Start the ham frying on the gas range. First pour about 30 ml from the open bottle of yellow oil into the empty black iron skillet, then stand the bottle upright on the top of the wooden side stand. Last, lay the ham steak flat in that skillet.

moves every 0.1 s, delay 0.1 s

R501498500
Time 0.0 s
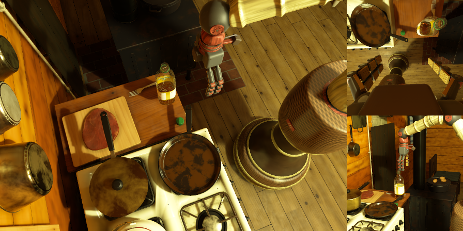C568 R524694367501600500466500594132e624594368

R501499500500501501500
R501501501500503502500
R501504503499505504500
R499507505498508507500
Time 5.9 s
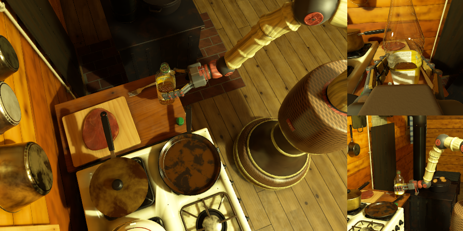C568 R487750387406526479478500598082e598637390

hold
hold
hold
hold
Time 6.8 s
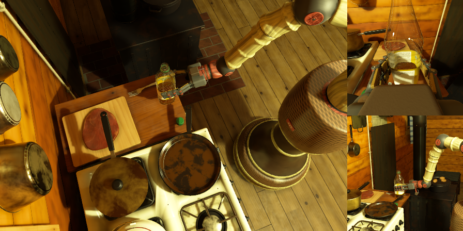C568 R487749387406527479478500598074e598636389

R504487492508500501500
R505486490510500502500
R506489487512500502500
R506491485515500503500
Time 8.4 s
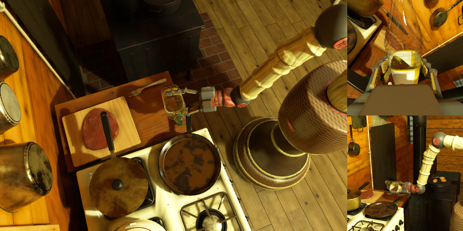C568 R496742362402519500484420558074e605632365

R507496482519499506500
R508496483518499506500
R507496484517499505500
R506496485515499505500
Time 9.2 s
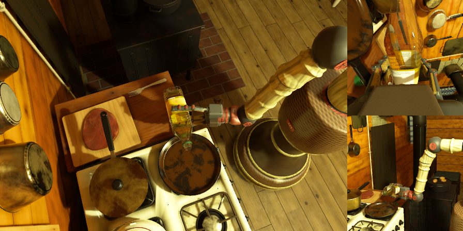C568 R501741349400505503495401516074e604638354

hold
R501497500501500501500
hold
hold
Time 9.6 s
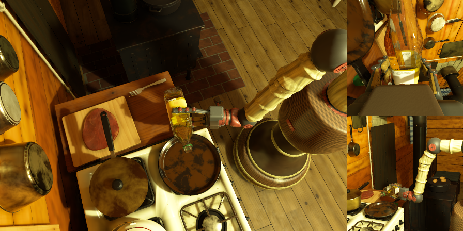C568 R501741348400503503497401512074e603639353

hold
hold
hold
hold
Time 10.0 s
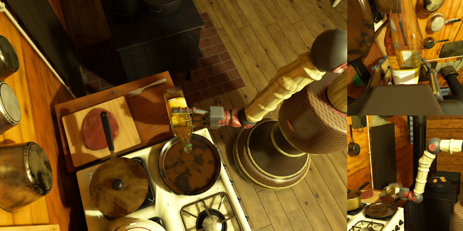C568 R501741348400503503497401512074e603639353

hold
hold
hold
hold
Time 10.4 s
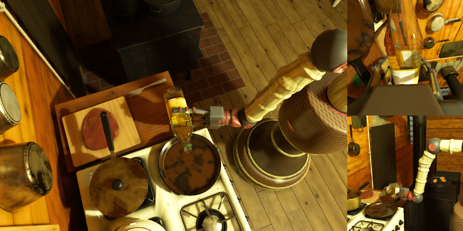C568 R501741348400503503497401512074e603639353

hold
R501495501502500500500
R501493501504500501500
R501491501505500501500
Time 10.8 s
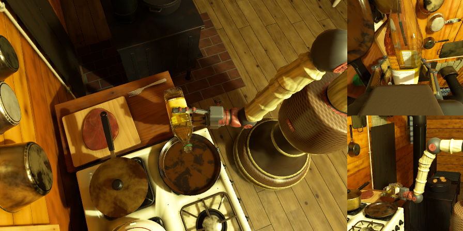C568 R501740348400503503497401510074e603638353

R502491501505500501500
R501490501505500501500
R501490500505500502500
R501490500505500502500
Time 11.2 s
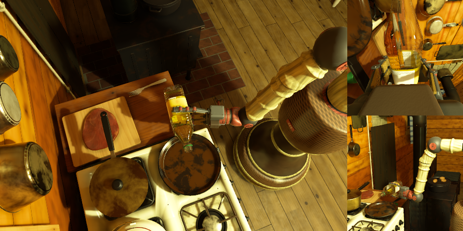C568 R501737348400502503499400504074e604637353

R501492500505500501500
R501493500504500501500
R501494500
R501495500501500501500
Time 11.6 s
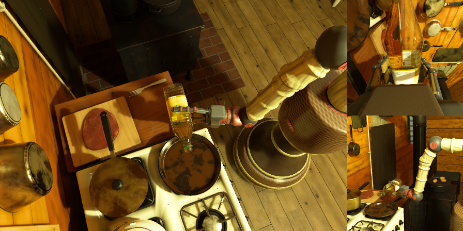C568 R501735348400499503501400497074e605636353

hold
hold
hold
hold
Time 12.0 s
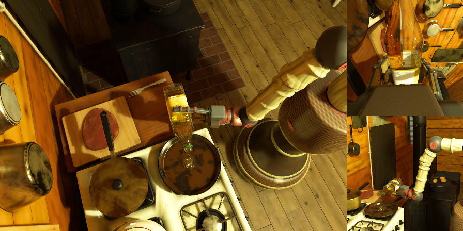C568 R501734348400499503501400496074e605636353

hold
hold
R501498501
R501502501497500499500
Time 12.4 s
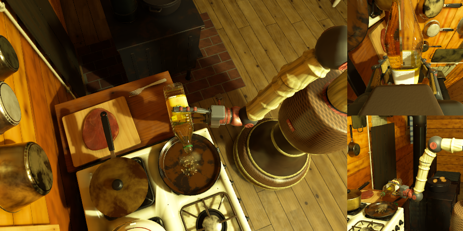C568 R501734348400499503501400496074e605636353

R501507501493500498500
R501510501492500498500
R501510501492500498500
R501507501493500498500
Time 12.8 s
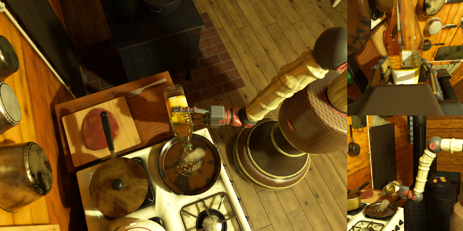C568 R501738348400501503499400505074e604638353

R501504501495500499500
hold
hold
hold
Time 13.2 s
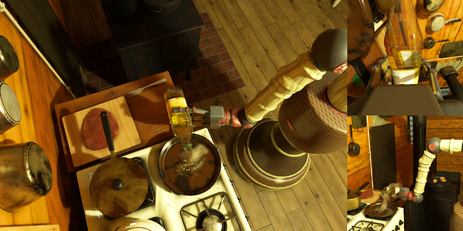C568 R501740348400503503497401512074e603639353

hold
hold
hold
hold
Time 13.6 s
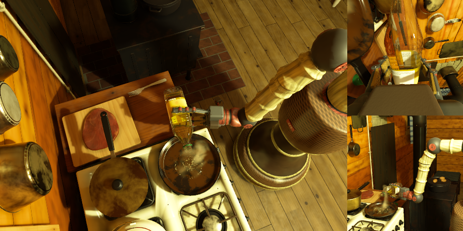C568 R501740348400503503497401512074e603639353

R501498501
hold
hold
hold
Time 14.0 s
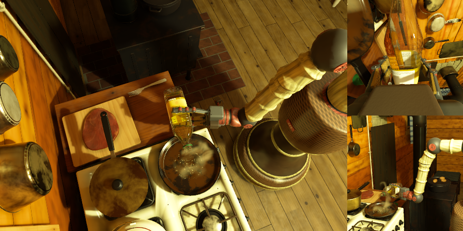C568 R501740348400503503497401512074e603639353

hold
hold
hold
hold
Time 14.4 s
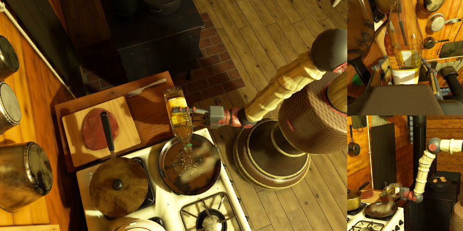C568 R501740348400503503497401512074e603639353

hold
hold
hold
hold
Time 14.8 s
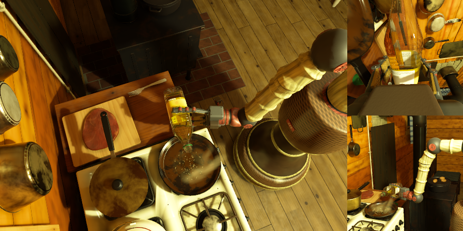C568 R501740348400503503497401512074e603639353

hold
hold
hold
hold
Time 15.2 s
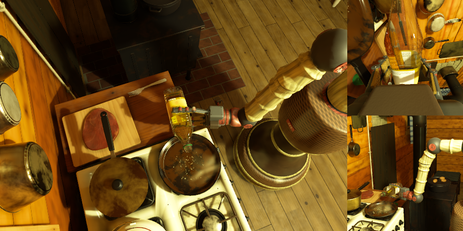C568 R501740348400503503497401512074e603639353

hold
hold
hold
hold
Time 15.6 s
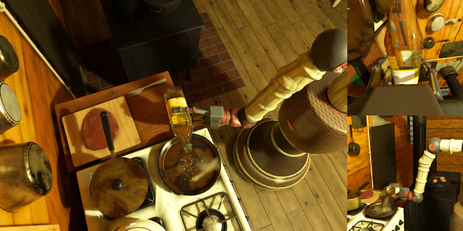C568 R501740348400503503497401512074e603639353

hold
hold
hold
hold
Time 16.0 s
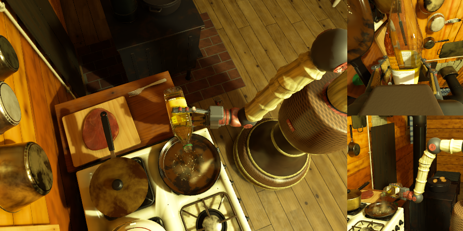C568 R501740348400503503497401512074e603639353

hold
hold
hold
hold
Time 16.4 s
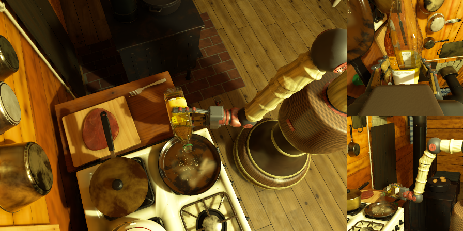C568 R501740348400503503497401512074e603639353

hold
hold
hold
hold
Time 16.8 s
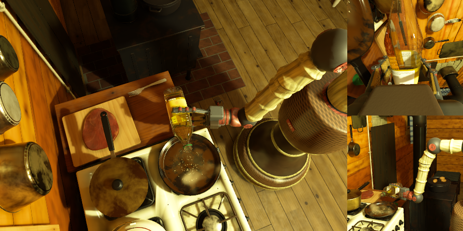C568 R501740348400503503497401512074e603639353

hold
hold
hold
hold
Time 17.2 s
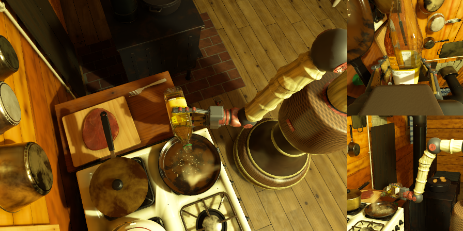C568 R501740348400503503497401512074e603639353

hold
hold
hold
hold
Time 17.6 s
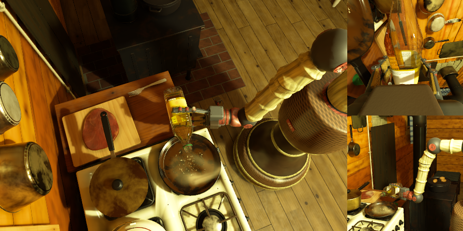C568 R501740348400503503497401512074e603639353

hold
hold
hold
hold
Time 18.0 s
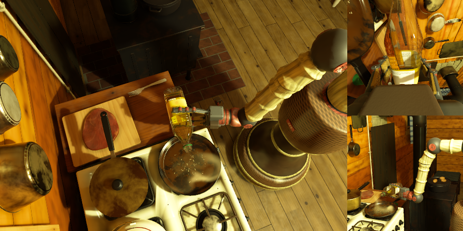C568 R501740348400503503497401512074e603639353

hold
hold
hold
hold
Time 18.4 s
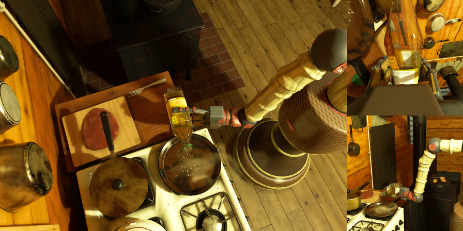C568 R501740348400503503497401512074e603639353

hold
hold
hold
hold
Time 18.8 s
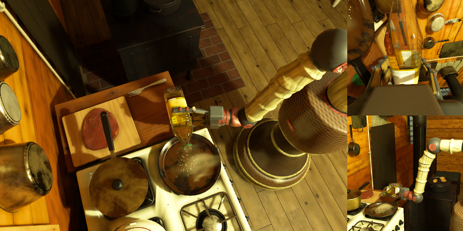C568 R501740348400503503497401512074e603639353

hold
hold
hold
R501495500502500500500
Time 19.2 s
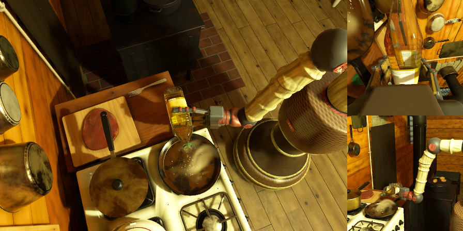C568 R501740348400503503497401512074e603639353

R501493500503500501500
R501491500504500501500
R501492501505500501500
R501491501505500502500
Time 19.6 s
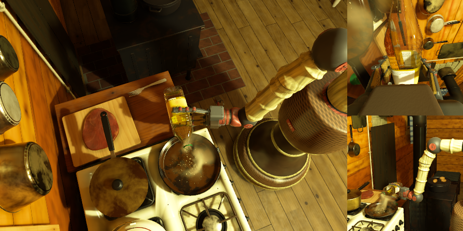C568 R501738348400502503498400507074e604637353

R501491501505500502500
R501491500504500501500
R501491500504500501500
R501493500504500501500
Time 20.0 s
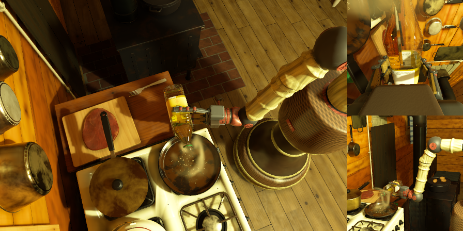C568 R501736348400500503500400501074e604637353

R501494500
hold
hold
hold
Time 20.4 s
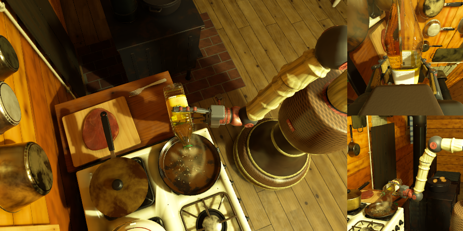C568 R501734348400499503500400498074e605636353

hold
hold
R501498501
R501502501497500500500
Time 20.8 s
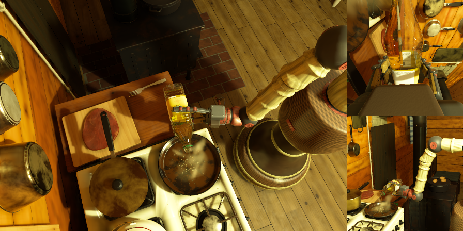C568 R501734348400499503500400498074e605636353

R501506501494500499500
R501509501493500498500
R501508501493500498500
R501507501494500499500
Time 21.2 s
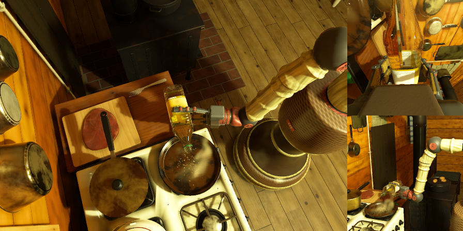C568 R501738348400502503498400506074e604638353

R501504501495500499500
hold
hold
hold
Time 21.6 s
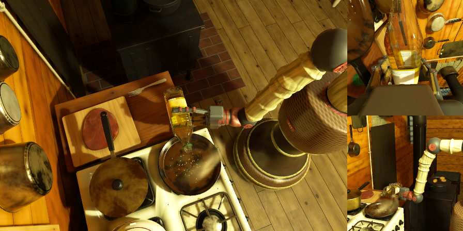C568 R501740348400503503497401512074e603639353

R501498500
hold
hold
hold
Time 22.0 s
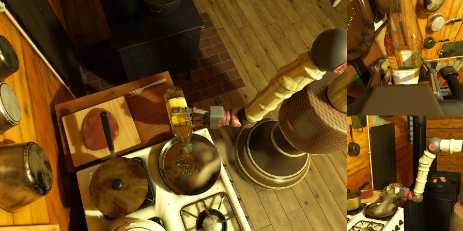C568 R501741348400503503497401512074e603639353

hold
R501497503498500500500
R500498506496500499500
R498498510492500497500
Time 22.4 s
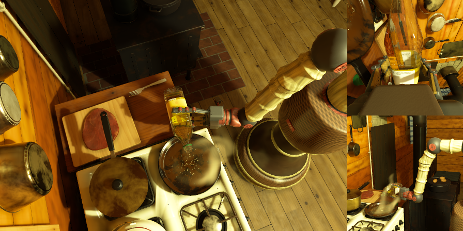C568 R501740348400504503497401513074e603638353

R496499513488500496500
R495498516485501496500
R495499519484501495500
R495499519483501495500
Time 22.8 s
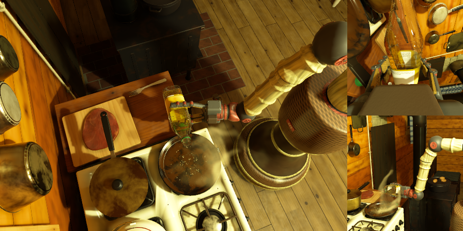C568 R499741353400509503492405530074e604636357

R495499519482501495500
R495499519483501495500
R494498520483501495500
R495498519483501496500
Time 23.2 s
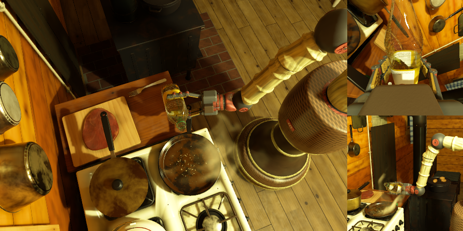C568 R496742361402518500485417554074e605632364

R495498518483501496500
R495498518483501496500
R494498519482501497500
R495499519482500497500
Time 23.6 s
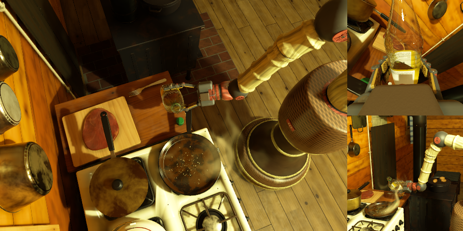C568 R493742370403525495480439577074e605630373

R495499519482500497500
R495498518483501497500
R495499518483501497500
R495498518482501497500
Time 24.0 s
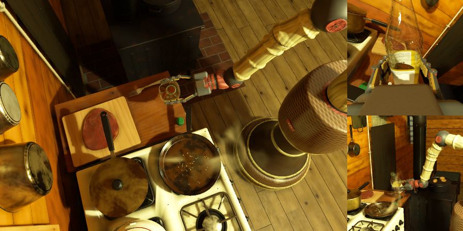C568 R490743378404527488478463590074e603630381

R495498518482500498500
R496499517483500498500
R496500515485501498500
R497503511489501499500
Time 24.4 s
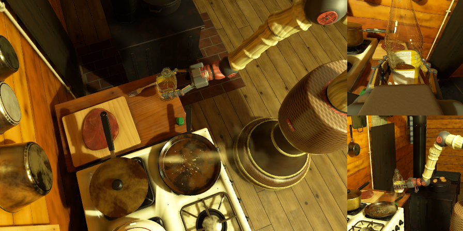C568 R488743385405527482478486597074e602632386

R499508507492501500500
R500509503496500500500
R501509501
R502506500500500500500
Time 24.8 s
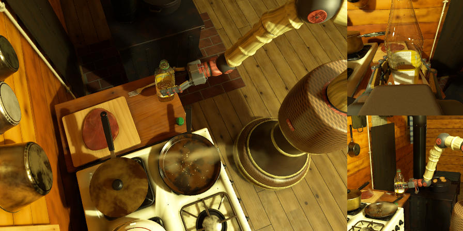C568 R486748389406526479478499598074e598637390

R502504500499500500526
R501500500
hold
hold
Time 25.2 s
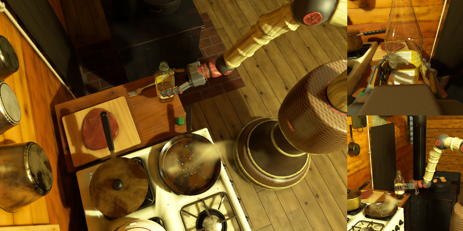C568 R486750389406526479478500598075e598638391

hold
hold
hold
hold
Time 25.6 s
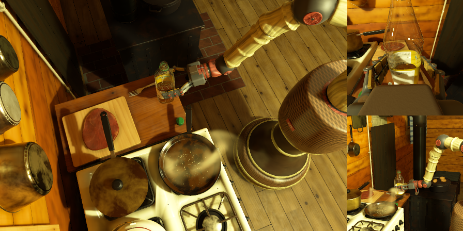C568 R486750389406526479478500598100e598638391

hold
hold
hold
hold
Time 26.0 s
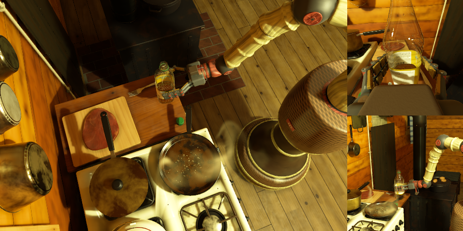C568 R486750389406526479478500598100e598638391

R502498498
hold
hold
hold
